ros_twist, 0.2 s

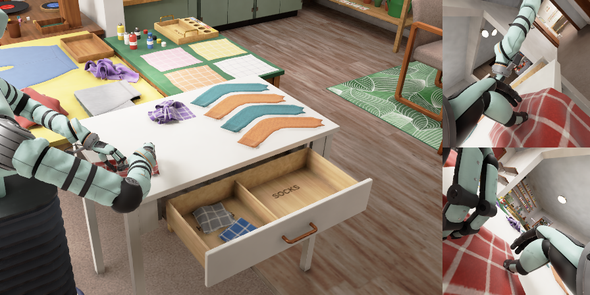R 527 -7 870, 28 38 -88, 52 71 47, 22, tips 13 22 104, 18 57 105, 4 57 105. L 408 1 870, 29 -38 -88, -53 70 -47, 21, tips 12 -23 105, 18 -57 105, 3 -57 105. Base. Camera -34 -1321 1853, 46 70 -55, 84 -54 2

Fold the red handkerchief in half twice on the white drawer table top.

right_twist: {linear: {x: -0.074, y: 0.047, z: 0.002}, angular: {x: 0.00, y: -0.03, z: 0.30}}
right_gripper: {position: 0.029}
right_thumb: {thumb_x: 0.000, thumb_y: 0.000, thumb_z: 0.000}
right_index: {index_x: 0.000, index_y: 0.000, index_z: 0.000}
right_middle: {middle_x: 0.000, middle_y: 0.000, middle_z: 0.000}
left_twist: {linear: {x: -0.081, y: -0.017, z: 0.000}, angular: {x: 0.00, y: -0.02, z: -0.10}}
left_gripper: {position: 0.033}
left_thumb: {thumb_x: -0.002, thumb_y: 0.005, thumb_z: 0.002}
left_index: {index_x: 0.000, index_y: 0.000, index_z: 0.000}
left_middle: {middle_x: 0.000, middle_y: 0.000, middle_z: 0.000}
cmd_vel: {linear: {x: 0.000, y: 0.000}, angular: {z: 0.00}}
